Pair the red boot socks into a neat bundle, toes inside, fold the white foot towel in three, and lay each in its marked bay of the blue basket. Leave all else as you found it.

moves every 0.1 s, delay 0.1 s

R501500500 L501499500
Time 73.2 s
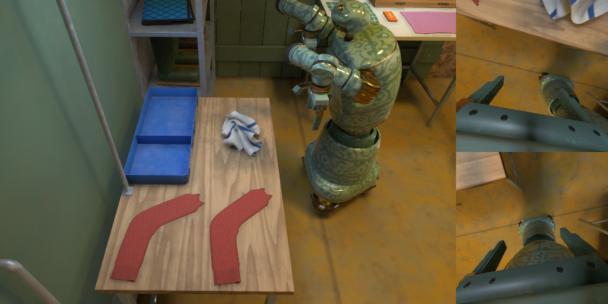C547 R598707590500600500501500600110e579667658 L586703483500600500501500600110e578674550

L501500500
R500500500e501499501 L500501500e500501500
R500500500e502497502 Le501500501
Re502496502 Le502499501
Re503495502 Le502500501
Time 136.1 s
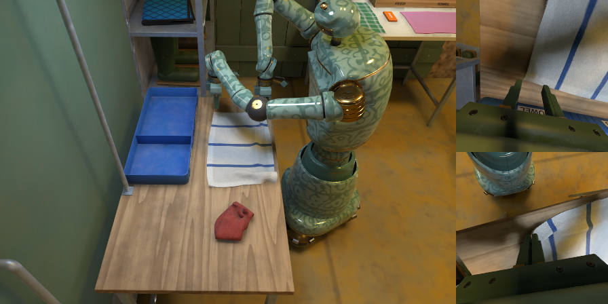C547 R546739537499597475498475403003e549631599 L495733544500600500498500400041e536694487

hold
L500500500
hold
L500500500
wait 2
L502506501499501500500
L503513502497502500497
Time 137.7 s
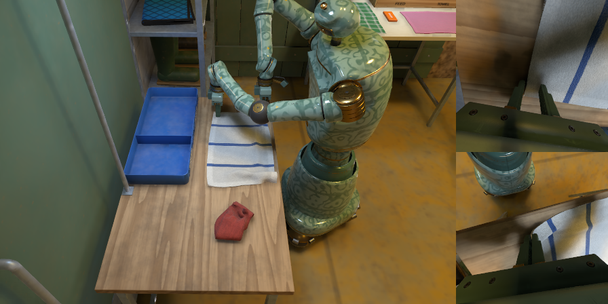C547 R546739537499597475498475403003e549631599 L496748546500600493492493401029e539701491

L500504494502500500500
L500504494503500500490
L500504493
L500504494503500499495
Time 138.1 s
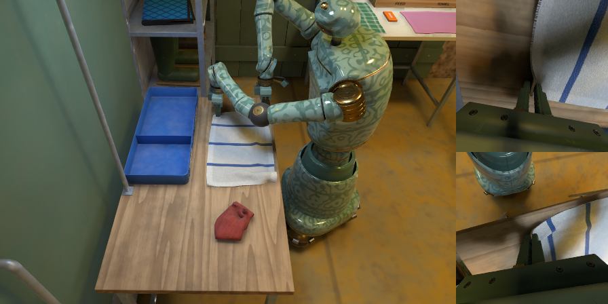C547 R546739537499597475498475403003e549632599 L496747544499600496492496400009e538702488

L500504492
L500505492502500499500
hold
hold
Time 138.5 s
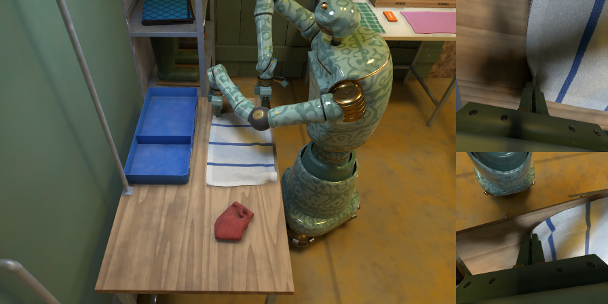C547 R546739537499597475498475403003e549632599 L496747542500600500491500400004e538703484

L500505497500499500490
hold
hold
R499495501503498502500 L498498496500498501500
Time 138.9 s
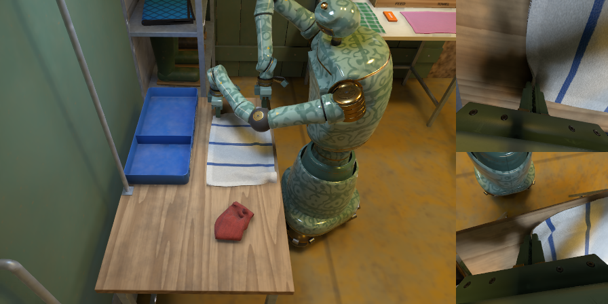C547 R546739537499597475498475403003e549632599 L496747541500600501492500400003e538704483

R497488504506496504500 L496489493500496503500
R496479506509493506500 L493474491500493506500
R495472509512491509500 L490461490501490508500
R492467511513488511500e519478498 L489454488502487509500e493479485
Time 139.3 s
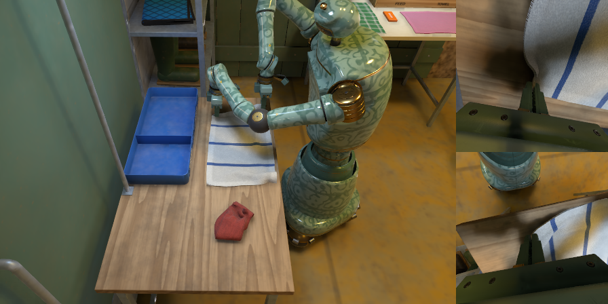C547 R545735538497598481502481402003e552627598 L495744539497600501496500400003e537701480

R488465512514486511500e514485507 L488453485503484509500e494478484
R479462514513482512500e510492517 L488453483505480510500
R471461517512478512500e507497525 L489454480507477510500
R465459519511475512500e504502533 L491454477508474511500
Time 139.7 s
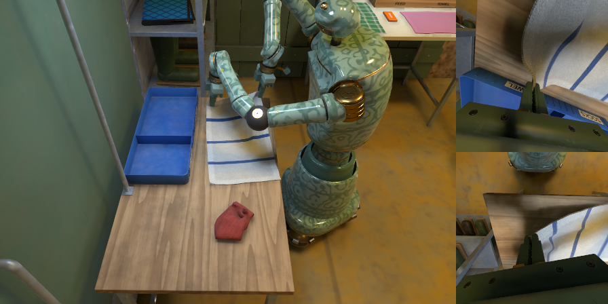C547 R539718544481598500526505404003e559620601 L489722533480598503521507402003e534692472

R461458520510473513500e503505536 L491453476510471512500
R459458520510472513500e507503533 L491454475510471512500
R459457520511472513500e509503530 L491454474511471511500
R459457517511473513500e508505526 L493455477511472511500
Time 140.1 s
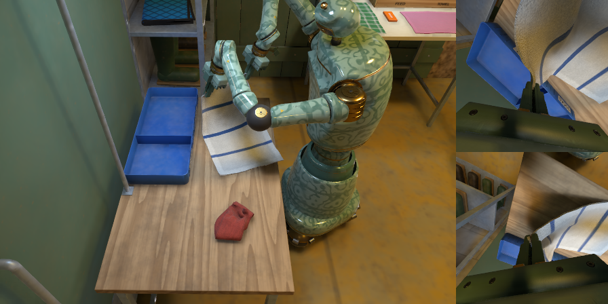C547 R525702552465594504554524420003e561621615 L485704524464593505551524418003e533681460

R459457515512474512500e508502519 L495454481512473512500
R458455511514476513500e505501510 L497453485514475512500
R458455507514478513500 L500452488515478512500
R458456504515480513500 L501453490515479512500
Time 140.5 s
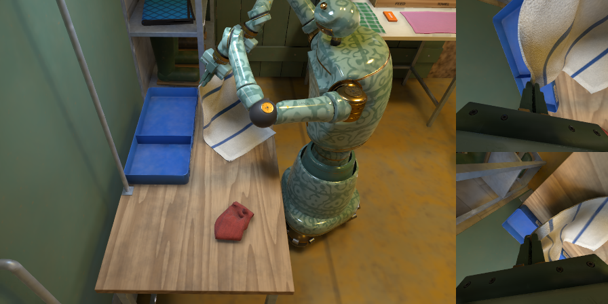C547 R505681560446584503575550456003e565623624 L482682514445584503574550455003e535669452

R459455504515481513500e499499497 L501453491515480512500
R463455503513484513500 L501453493513484512500
R469457503509487512500 L498454495510488511500
R478456502506492511500 L495454496506492510500
